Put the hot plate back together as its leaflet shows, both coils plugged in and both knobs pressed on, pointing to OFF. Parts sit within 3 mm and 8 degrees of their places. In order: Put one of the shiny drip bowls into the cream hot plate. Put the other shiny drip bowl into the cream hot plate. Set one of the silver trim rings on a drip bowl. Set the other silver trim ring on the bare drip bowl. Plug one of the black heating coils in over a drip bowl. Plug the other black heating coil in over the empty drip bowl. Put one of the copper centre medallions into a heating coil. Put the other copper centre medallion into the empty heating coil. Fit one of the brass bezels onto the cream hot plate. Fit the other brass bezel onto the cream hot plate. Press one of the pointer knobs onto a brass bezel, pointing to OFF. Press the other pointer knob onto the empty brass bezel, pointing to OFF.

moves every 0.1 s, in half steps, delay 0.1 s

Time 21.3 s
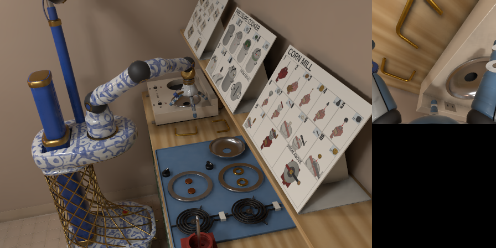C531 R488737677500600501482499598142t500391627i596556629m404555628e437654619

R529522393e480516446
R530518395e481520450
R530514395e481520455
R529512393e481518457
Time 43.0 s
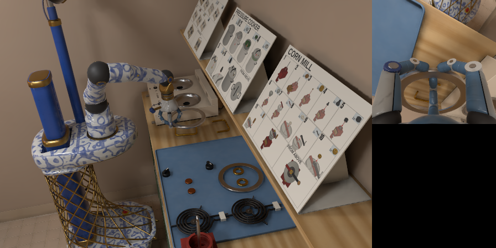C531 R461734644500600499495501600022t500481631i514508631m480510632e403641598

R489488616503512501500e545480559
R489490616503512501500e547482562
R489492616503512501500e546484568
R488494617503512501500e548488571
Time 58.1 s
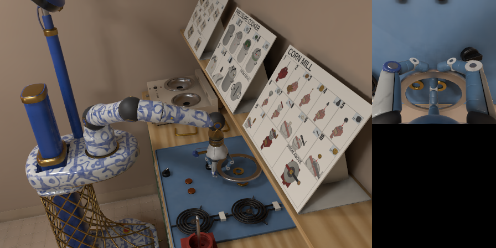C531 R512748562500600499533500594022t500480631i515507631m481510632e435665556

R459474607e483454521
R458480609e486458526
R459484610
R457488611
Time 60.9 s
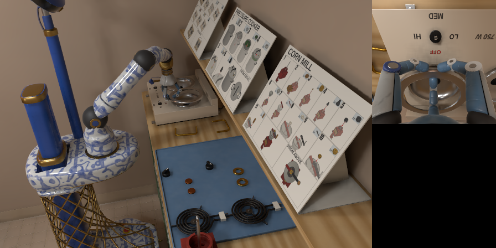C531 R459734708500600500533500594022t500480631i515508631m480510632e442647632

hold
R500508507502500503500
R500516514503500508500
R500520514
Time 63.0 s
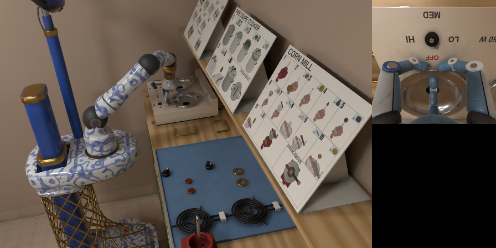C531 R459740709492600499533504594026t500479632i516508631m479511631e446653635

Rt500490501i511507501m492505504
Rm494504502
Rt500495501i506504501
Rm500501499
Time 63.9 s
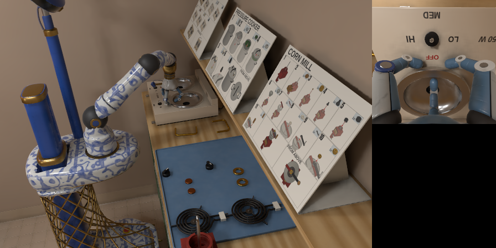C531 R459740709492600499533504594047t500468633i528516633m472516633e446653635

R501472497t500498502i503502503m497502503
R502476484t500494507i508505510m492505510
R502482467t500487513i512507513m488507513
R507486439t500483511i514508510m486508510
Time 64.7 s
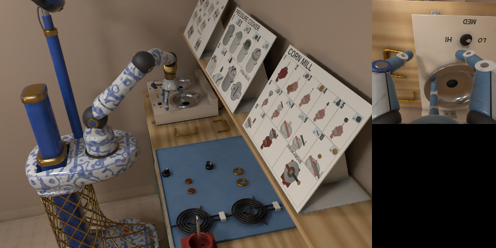C531 R462733687493600500530503595106t500440647i553531647m447531647e441643615

R516496388499492498500t500482500i516509500m484509500
R514496389500492500500t500486500i513507500m487507500
R514496389500492500500t500492500i507504500
R516498388499492498500e464484425
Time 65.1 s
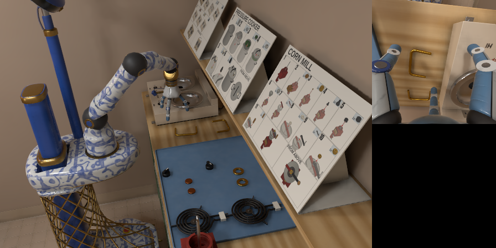C531 R464732666494600500525502597142t500420647i570540647m430540647e436638601

R516498388497492499500e463490428
R516498388497492499500e461494432
R515500391499492498500
R515500391500490500500
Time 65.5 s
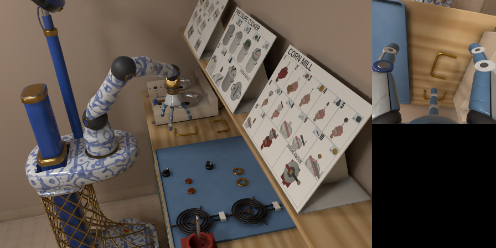C531 R467732643495600499519502598142t500418647i571541647m429541647e428636586

R515500391500490500500
R514504389499492498500
R513506392499492498500e462510444
R515508391499492498500e466516443
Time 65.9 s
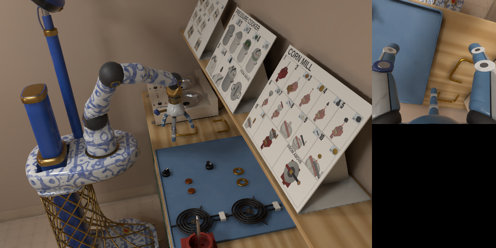C531 R470732620496600499513501599142t500418647i571541647m429541647e418636573

R515510391499492498500e467518448
R514512389499492498500e467520452
R515510391499492498500e470522455
R517510389499492498500e474524458
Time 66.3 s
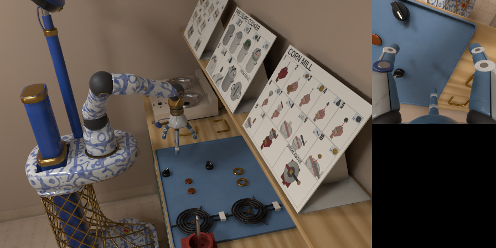C531 R473735594497600500506501600142t500418647i571541647m429541647e409641559

R517510389499492498500e475526459
R517512389499492498500e479530461
R517512389499492498500e482532464
R518512391499492498500e485532464
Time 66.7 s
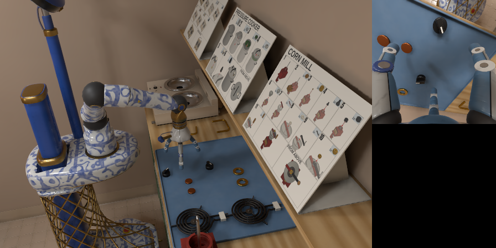C531 R476737573497600500501500600142t500418647i571541647m429541647e405646552

R516514392499492498500e489534466
R516514392499494498500e493536468
R518514391499492498500e497540471
R519514390498492497500e501540473
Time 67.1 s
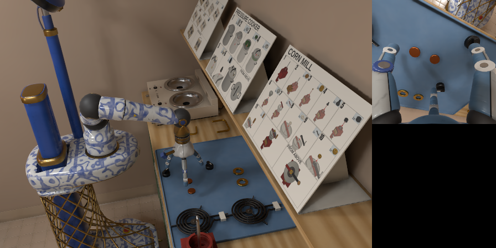C531 R479740550498600500495500600142t500418647i571541647m429541647e403653544

R518514391498492497500e506540477
R518512391499492498500e510542479
R518512391499492498500e516546482
R518514391499492498500e523548484
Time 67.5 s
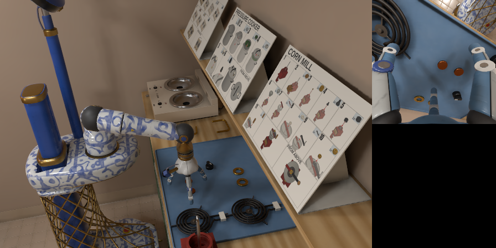C531 R482742527499600501489499599142t500418647i571541647m429541647e404662539

R518514391498492497500e533548487
R518514396e539548493
R519514403499496498500e545554498
R514514425
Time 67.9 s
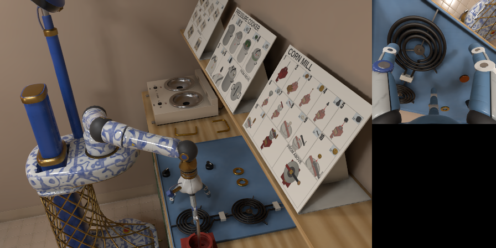C531 R485745505500600501484499599142t500418647i571541647m429541647e410673536

R510514450
R508506476
hold
R503500501
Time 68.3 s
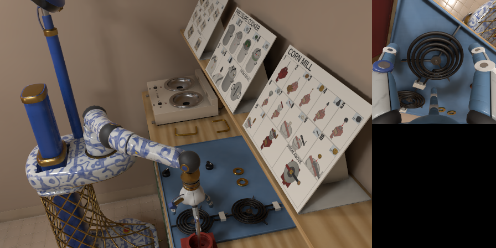C531 R486747496500600501483499599142t500418647i571541647m429541647e417681537

hold
hold
hold
R496512501
R492526503
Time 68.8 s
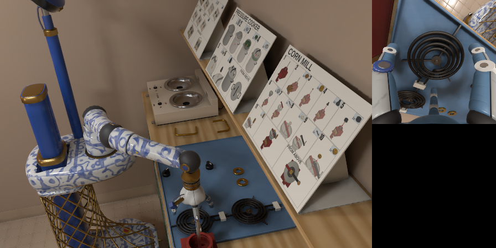C531 R486748496500600501483499599142t500418647i571541647m429541647e417680537

R492532503
R497528502
R500516500
hold
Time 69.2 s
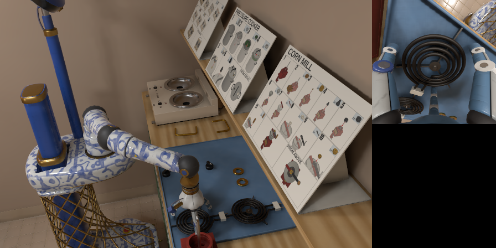C531 R485753496500600501483500599142t500418647i571541647m429541647e415682535

hold
Rt500506500i495497500m505497500
Rt500511500i490495500m510495500
Rt500511500i490495500m501500500
Rt500509500i502502500m498502500
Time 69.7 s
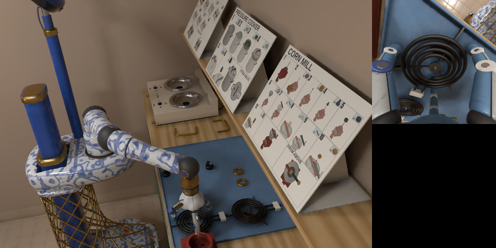C531 R485754496500600500483500599138t500424647i567538647m431539647e415682535

Rt500507503i486492504m517492504
Rt500528503i456474500m552471501
Rt500550497i429460484m575457485
Rt500558493i422461477m579456478
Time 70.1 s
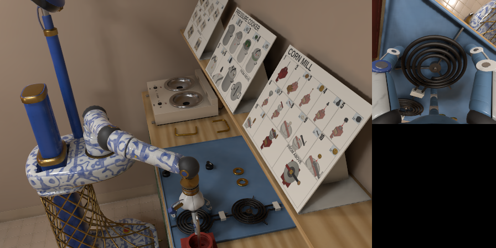C531 R485754496500600500483500599133t500428648i566535647m433538647e415682535

R500502500500500500500i422464477m578457478
Ri422465477
Rm578456477
Ri421464476m578456478
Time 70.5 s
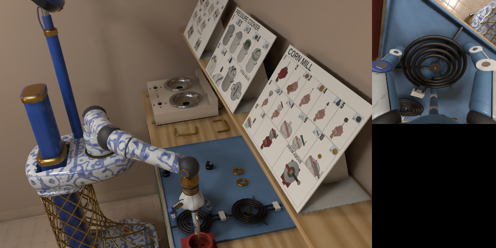C531 R485754496500600499483501599130t500431648i565534647m433538647e415682535

hold
R501500502
R501496502i421464476
R501490502
R500482500
R498476508i422463476m580458479
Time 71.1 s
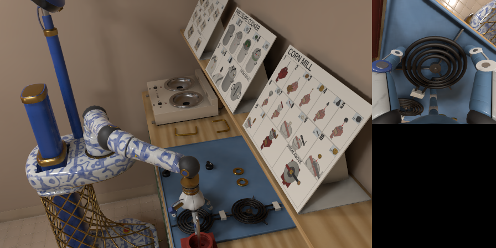C531 R485753496500600500483500599130t500432648i564536647m431537646e415682536

R496474522
R493470543
R491466569e464456500
R490466592t500553493i422463476m582459479e459450504
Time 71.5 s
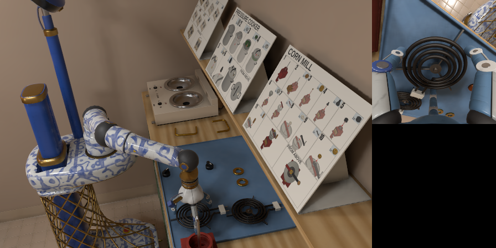C531 R485748500500600500483500599130t500432648i563537647m430537646e412677536

R488468603e462448509
R487470608e467448513
R488472610e477452516
R489476612e485454520
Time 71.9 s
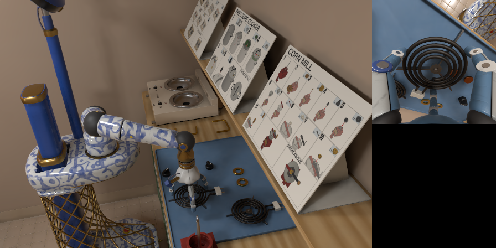C531 R483742521500600499483501599130t500433649i563538647m430538646e404666538

R490480613t500551493m583459479e491458523
R492484612e499462523
R493486614e504466524
R494488613e511470524
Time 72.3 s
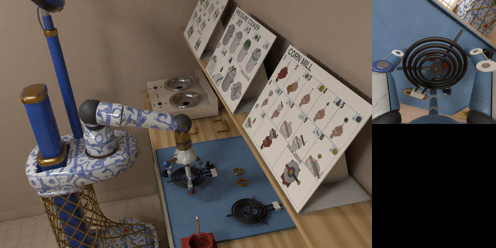C531 R481738544500600499483501599130t500433649i563538647m430538646e402656542

R496492614e518472526
R497494613t500550493i422463475m584459478e522474529
R496494612e527478530
R496494612501502502500t499549494e531480532
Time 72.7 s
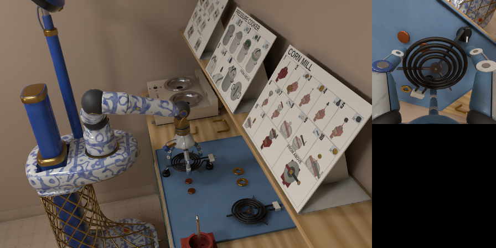C531 R480737570500600499483501599130t500433649i563538647m430538646e406649550

R494494613
R494494613
R493492611
R493490611t499548494i421463475m585460477e539486539
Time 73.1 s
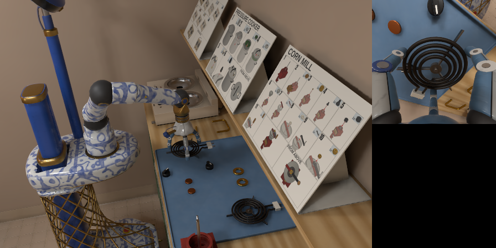C531 R479736593500600499484501599130t500433649i563538647m430539646e414644558

R493490611
R493490611
R492490612t499547494i421464475
R492490612e543494553
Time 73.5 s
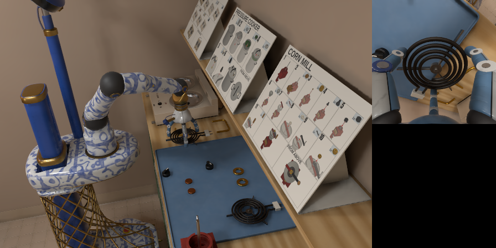C531 R478734617500600499484501599130t500433649i563538647m431539646e423641569

R492490609e544500555
R492492609t499546495m586460477e545502559
R492492609e542502566
R492492612e542504568
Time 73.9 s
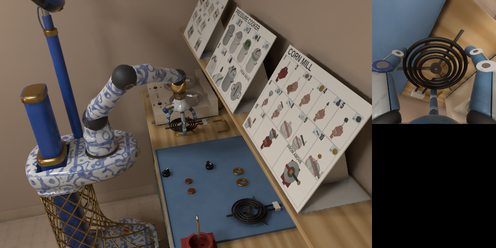C531 R477733637500600499484501599130t500433649i563538647m431539646e430641578

R493490611e541508571
R493490611t499545495i421465475e538512573
R492490609502502499500e536514577
R490492610e532518580
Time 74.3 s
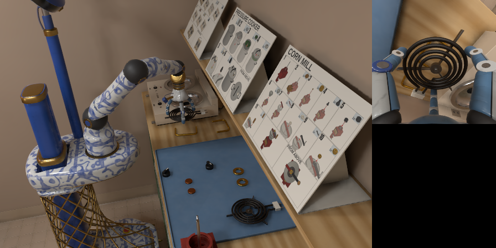C531 R475731663500600499485501599130t500434649i563538647m431539646e441643598

R492492609t499544496i420465475m587459476
R492492612
R492494612
R491500608
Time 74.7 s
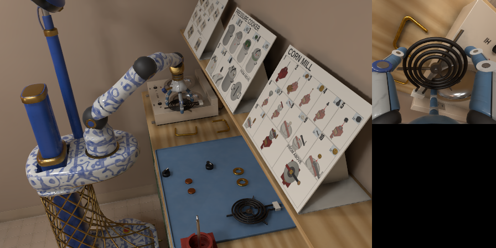C531 R474730684500600499485501599130t500433649i563538647m431539646e445647611

R493504604t499543496i420466475m588460476e517538585
R494506587
R496508565
R497506538502500499500t499542496m588460475
